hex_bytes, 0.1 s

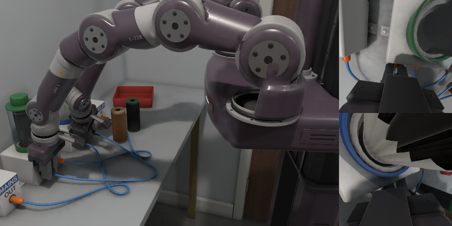R -275 544 953, -4 84 55, 25 -52 81, 14. L -339 544 726, -15 98 15, 30 -10 95, 15. Base. Camera 1382, 0 44 90, 100 0 0

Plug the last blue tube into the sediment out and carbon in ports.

812807808800800800FFF8148007FD800800800FF1800800800
